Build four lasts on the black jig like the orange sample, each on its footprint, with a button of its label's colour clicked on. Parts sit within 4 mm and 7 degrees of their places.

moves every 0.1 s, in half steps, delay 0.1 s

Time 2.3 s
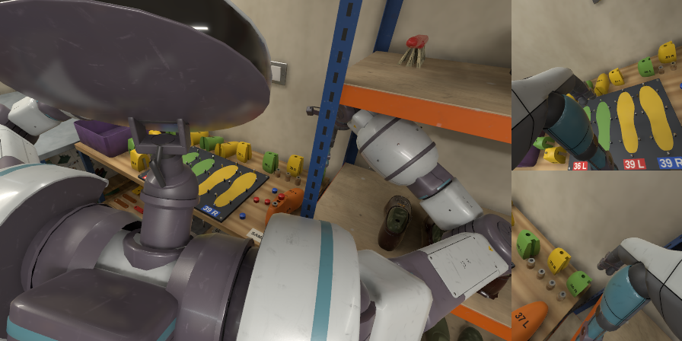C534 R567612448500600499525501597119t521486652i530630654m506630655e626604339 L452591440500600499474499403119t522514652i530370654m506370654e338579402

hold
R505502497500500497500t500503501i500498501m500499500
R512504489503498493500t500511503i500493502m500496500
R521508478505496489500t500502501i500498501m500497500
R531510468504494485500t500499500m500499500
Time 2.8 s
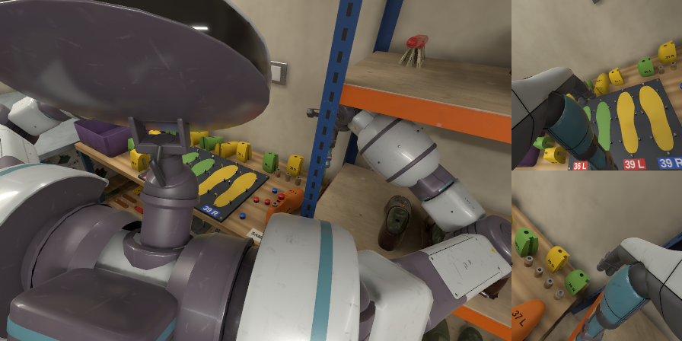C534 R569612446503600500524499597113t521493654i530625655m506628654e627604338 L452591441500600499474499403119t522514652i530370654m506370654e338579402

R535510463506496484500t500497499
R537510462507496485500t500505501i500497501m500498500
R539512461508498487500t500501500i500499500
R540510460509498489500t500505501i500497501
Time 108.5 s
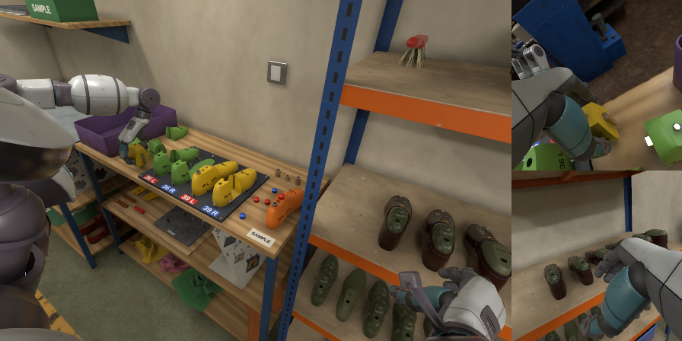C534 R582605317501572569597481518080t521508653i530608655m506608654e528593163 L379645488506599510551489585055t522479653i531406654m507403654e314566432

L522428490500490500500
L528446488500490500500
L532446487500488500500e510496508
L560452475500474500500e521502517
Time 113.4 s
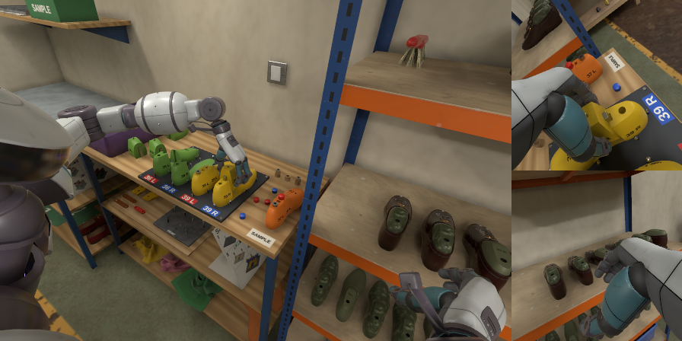C534 R582605317501572570597481518080t521508653i530608655m506608654e528593163 L483640443490599506418488556055t523479653i531406655m507403654e357595452

L502536499
L500534500502498499500
L500526500
L500518500
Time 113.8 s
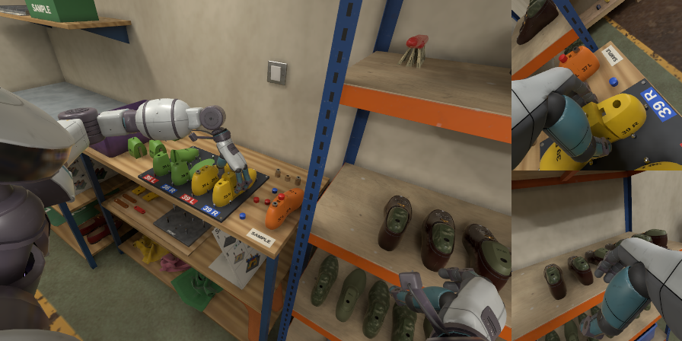C534 R582605317501572570597481518080t521508653i530608655m506608654e528593163 L483648443490599506418488555055t523479653i531406654m507403654e357597452

L500510500
hold
hold
L502502499t504457488i498529493m500516496
Lt501485498i499510499m500506499
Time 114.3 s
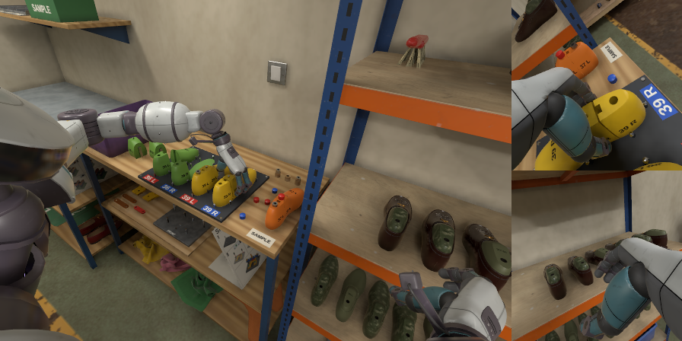C534 R582605317501572570597481518080t521508653i530608655m506608654e528593163 L483650443490599506417488555055t523479653i531406654m507404654e356598451

Lt500501500i501500500m500499500
Li501500500
Li501499500m500499500
L500496500t500499500i500499500m500499500
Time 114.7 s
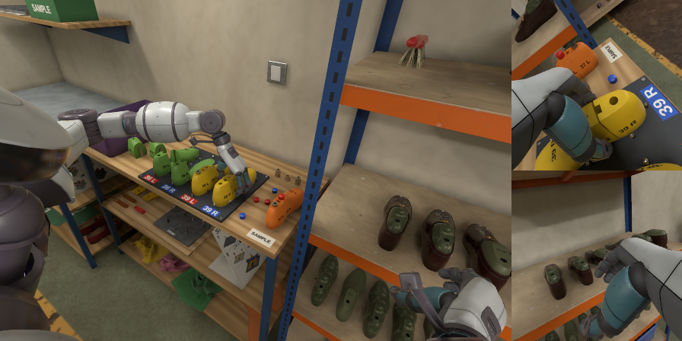C534 R582605317501572570597481518080t521508653i530608655m506608654e528593163 L483651443490599506417488555059t523483654i531404655m506402655e357598451

L500478500t500501500i500497500m500497500
L500454500t500504500i500494500m500494500
L503424493499496498500t499505500i499494500
L506406484499492498500t498498500i499502500m499503500
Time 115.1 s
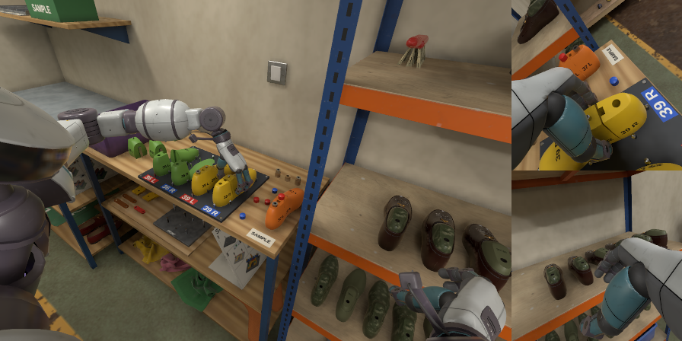C534 R582605317501572570597481518080t521508653i530608655m506608654e528593163 L483646443490599506417488555064t523484654i531400655m506399655e357597452

L511412473499486498500t499492500i499505500m499503500
L515434465498480497500t501478497i500514499m500507499e505482504
L517458461496476498500t500499500i500501500m500502500
L515472462498476497500t499502500i500501500m500504500
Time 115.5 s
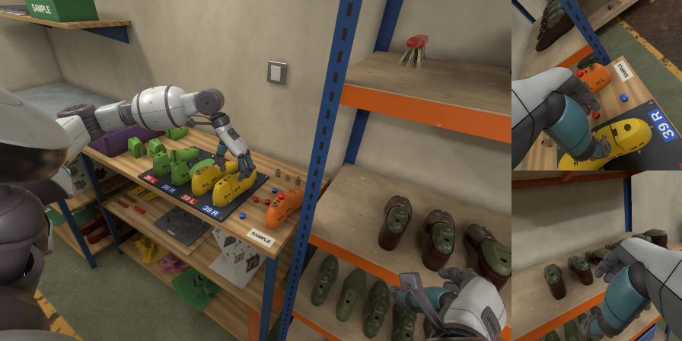C534 R582605317501572570597481518080t521508653i530608655m506608654e528593163 L485630438492600505412490547053t522476653i530405655m506401654e358593452

L515486462497478495500t499504501i500500501m500504500
L515492462498478494500t500498500i500504500m500505500
L517498461499478496500t500496500i500504500m500505500
L517502461499476496500t500496500i500505500m500505500
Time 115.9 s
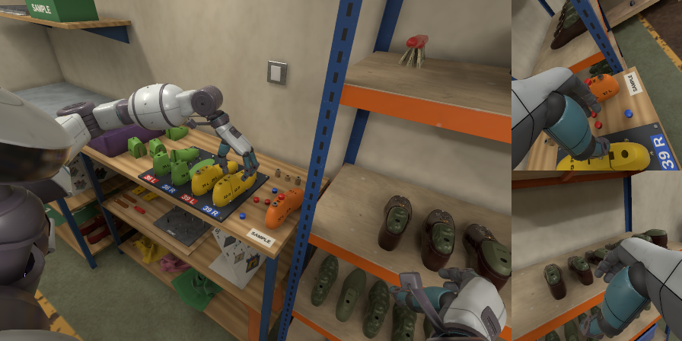C534 R582605317501572570597481518080t521508653i530608655m506608654e528593163 L488625430494600502406493532049t521477653i530407655m506406654e358593453

L517508461498476494500t500496500i500504500m500505500
L515512462498478494500t501490498i500508498m500503499
L516520460499478496500t502473493i500518495m500509497
L515530462499478496500t500501500i500502500m500502500
